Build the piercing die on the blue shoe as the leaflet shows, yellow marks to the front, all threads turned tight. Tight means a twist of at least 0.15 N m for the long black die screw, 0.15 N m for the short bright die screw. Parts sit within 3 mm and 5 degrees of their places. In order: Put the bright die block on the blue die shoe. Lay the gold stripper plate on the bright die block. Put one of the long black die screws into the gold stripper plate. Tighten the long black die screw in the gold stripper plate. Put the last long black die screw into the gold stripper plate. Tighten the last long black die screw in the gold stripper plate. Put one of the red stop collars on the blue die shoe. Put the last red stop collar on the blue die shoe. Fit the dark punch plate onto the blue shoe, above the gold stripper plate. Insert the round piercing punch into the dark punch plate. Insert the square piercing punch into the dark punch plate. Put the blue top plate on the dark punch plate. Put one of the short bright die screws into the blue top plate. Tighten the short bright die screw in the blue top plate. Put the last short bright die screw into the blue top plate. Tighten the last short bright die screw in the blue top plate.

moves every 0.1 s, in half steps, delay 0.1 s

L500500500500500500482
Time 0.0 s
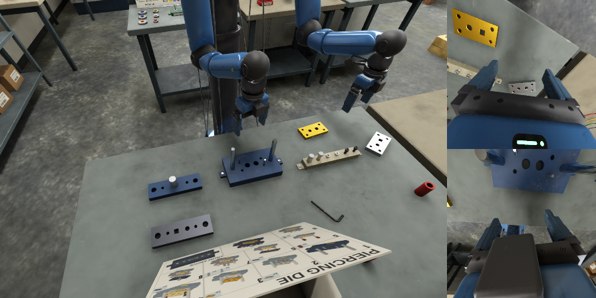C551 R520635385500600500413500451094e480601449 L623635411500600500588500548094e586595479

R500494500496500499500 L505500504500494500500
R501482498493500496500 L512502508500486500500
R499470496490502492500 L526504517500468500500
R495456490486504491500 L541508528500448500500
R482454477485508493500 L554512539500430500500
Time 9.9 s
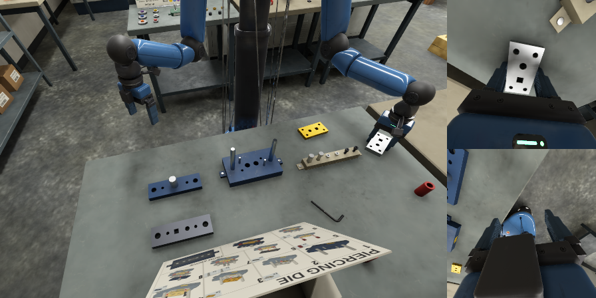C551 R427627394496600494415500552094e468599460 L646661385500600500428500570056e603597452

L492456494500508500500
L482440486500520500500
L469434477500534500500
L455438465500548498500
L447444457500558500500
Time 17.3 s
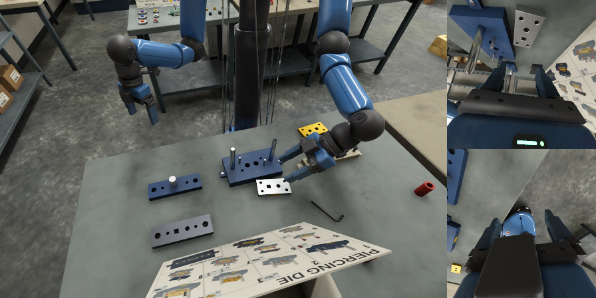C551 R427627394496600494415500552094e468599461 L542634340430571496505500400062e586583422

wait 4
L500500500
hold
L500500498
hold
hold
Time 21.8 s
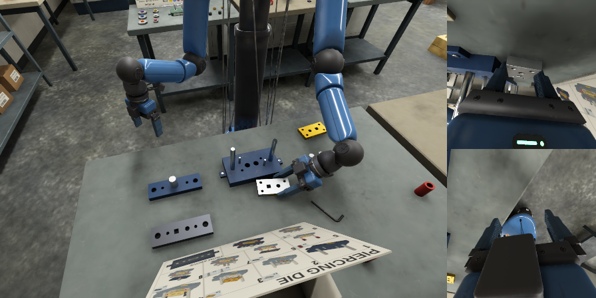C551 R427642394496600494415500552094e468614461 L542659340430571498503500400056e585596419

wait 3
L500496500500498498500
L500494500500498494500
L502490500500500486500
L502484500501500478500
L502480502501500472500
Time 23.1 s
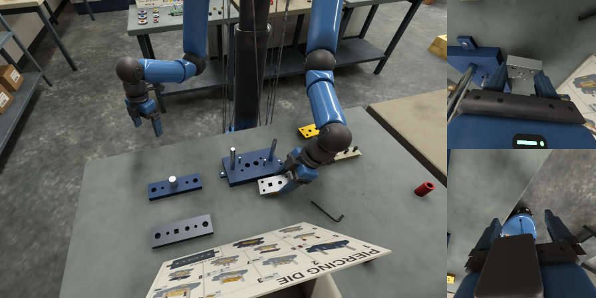C551 R427642394496600494415500552094e468614461 L543653340463593498504500400056e577597421

L510478502501500468500
L514478500501500468500
L516480502501500468500
L520480503501500468500
L524482503499500468500
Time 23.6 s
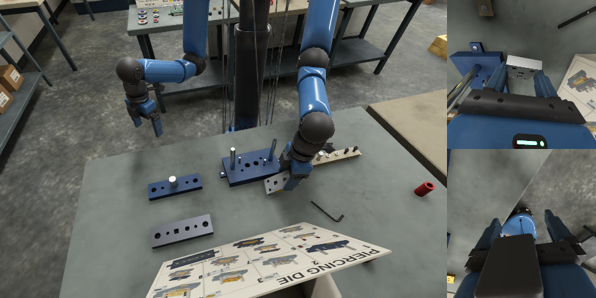C551 R427642394496600494415500552094e468614461 L546649341491600500504500400056e572594418

L528482503501500468500
L532484505501498468500
L534484505501498468500
L542484507501498468500
L552482507501498468500
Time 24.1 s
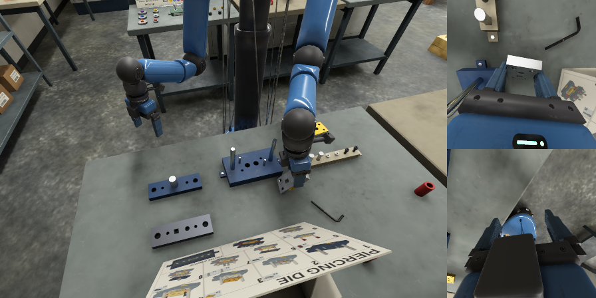C551 R427642394496600494415500552094e468614461 L556645342526597501505500400056e566591417

L562482508501498466500
L570480508501498466500
L580480510503498468500
L586480510503496470500
L588484512501496474500
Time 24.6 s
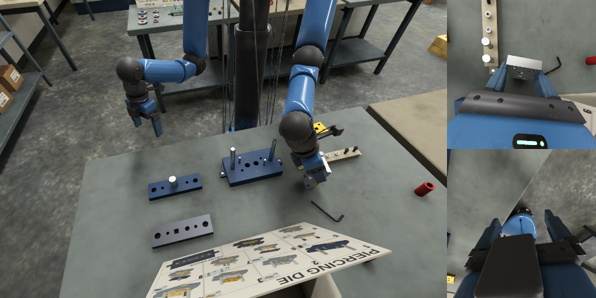C551 R427642394496600494415500552094e468614461 L573642343552585503507499400056e568592418

L590488512501496478500
L588494512502496484500
L586496510502496488500
L586500512502498490500
L582502510500498490500
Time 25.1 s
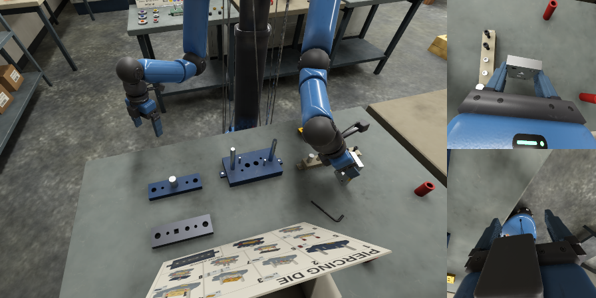C551 R427642394496600494415500552094e468614461 L597640346567574507511500401056e575596420

L572502508
L558502507500498496500
L538500507
L520498505500498498500
L508496502
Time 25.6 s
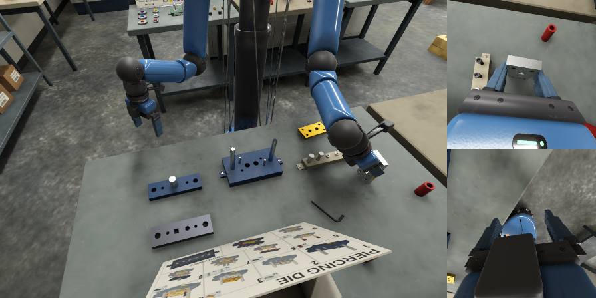C551 R427642394496600494415500552094e468614461 L616642348570571508512499401056e582599423

hold
hold
hold
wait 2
L498494504
hold
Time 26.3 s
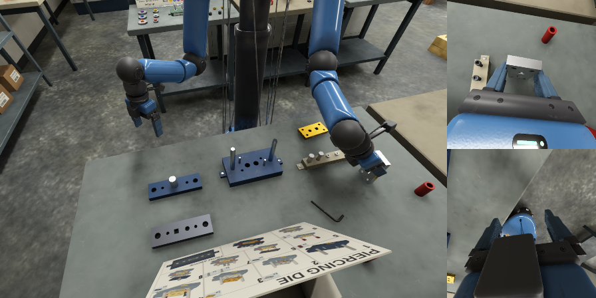C551 R427642394496600494415500552094e468614461 L617642348570571509513499401056e583599423

hold
L498494500500500498500
hold
hold
L500498502500500498500
L500500502502500496500
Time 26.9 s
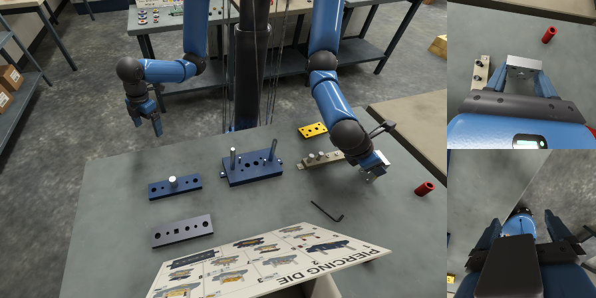C551 R427642394496600494415500552094e468614461 L617642348570571509513499401056e583599423

L500502502502500494500
L498504502
L498504502500500496500
L498504502
hold
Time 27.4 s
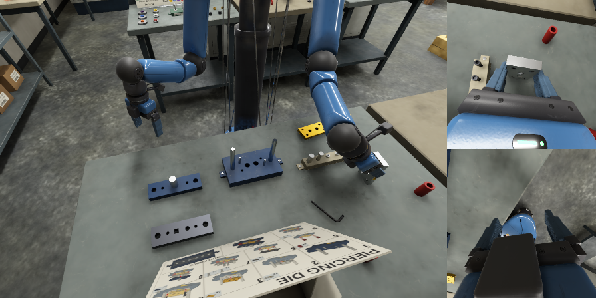C551 R427642394496600494415500552094e468614461 L617644348573568509513500401056e582599422

L500498500
hold
hold
hold
L500500502500500500520
hold
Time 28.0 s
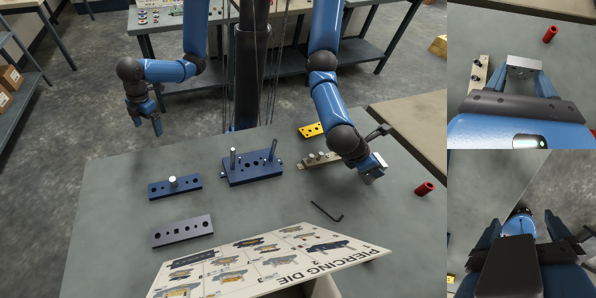C551 R427642394496600494415500552094e468614461 L617645348572568510513500401056e582598422

hold
hold
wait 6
L500500500
hold
hold
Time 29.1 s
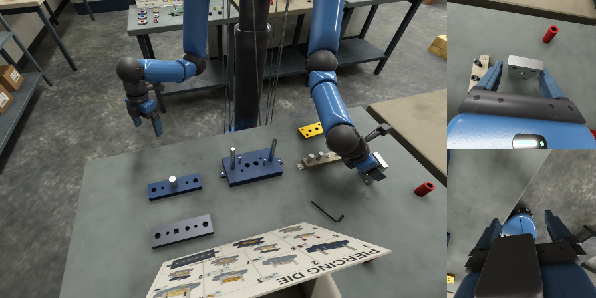C551 R427642394496600494415500552094e468614461 L617645348573568509513500401076e582598422

L502500500500500504500
L502500500500500508500
L502500500498500514500
L500500500497500522500
L500502502497500528500
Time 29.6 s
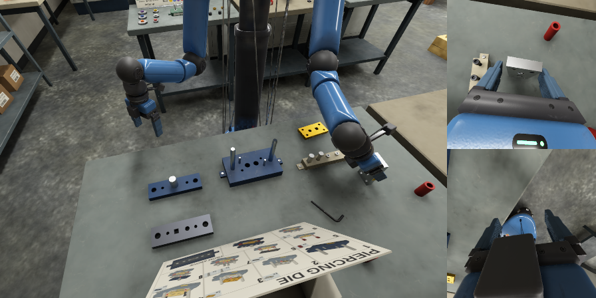C551 R427642394496600494415500552094e468614461 L617645348566574509513500401076e583599423

L502502502495500532500
L502500500495500534500
L502500500497500534500
L502500502497500534500
L502500500495500534500
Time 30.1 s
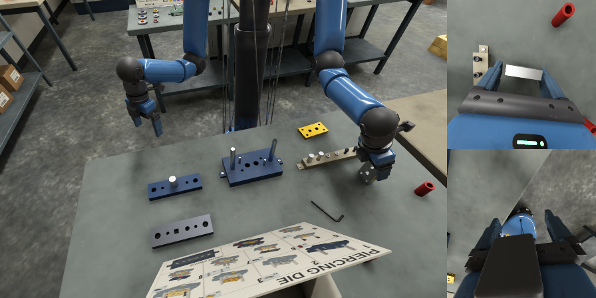C551 R427642394496600494415500552094e468614461 L618646348540591506513500401076e589600424

L500502500495500536500
L500500502495500536500
L502498502495500534500
L502500500497500534500
L500500500497500534500
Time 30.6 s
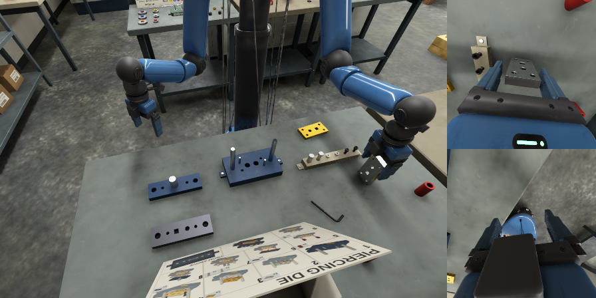C551 R427642394496600494415500552094e468614461 L618646348507600501512500401076e597600425

L500498500495500534500
L500498500495500536500
L502498500495500536500
L502498500497500534500
L500500502497500534500
